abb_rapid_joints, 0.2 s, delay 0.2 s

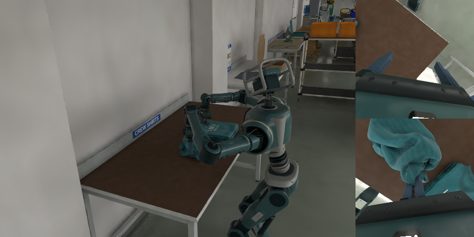R joints 88 47 -82 97 -94 91 -8, 508 -217 982, 12 4 -99, 84 -54 8, 4. L joints 102 67 -77 118 -75 109 -107, 368 293 1083, 0 0 -100, -34 94 0, 110. Torso joints 381. Base. Camera -243 1630 1829, 43 -83 -37, -90 -44 -5
T_ROB_R: MoveAbsJ [88.4,46.6,-82.0,96.8,-93.9,90.7,-7.8], vmax, fine, tool0;
T_ROB_R: g_MoveTo 4.5;
T_ROB_L: MoveAbsJ [101.6,67.3,-76.6,117.6,-74.6,109.0,-107.0], vmax, fine, tool0;
T_ROB_L: g_MoveTo 110.0;
Set_torso [380.8];
Set_base [0.0,0.0,0.0];

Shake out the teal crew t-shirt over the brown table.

T_ROB_R: MoveAbsJ [94.2,46.6,-77.1,99.6,-90.6,94.3,-3.5], vmax, fine, tool0;
T_ROB_R: g_MoveTo 5.8;
T_ROB_L: MoveAbsJ [101.6,67.3,-76.6,117.7,-74.6,109.0,-106.9], vmax, fine, tool0;
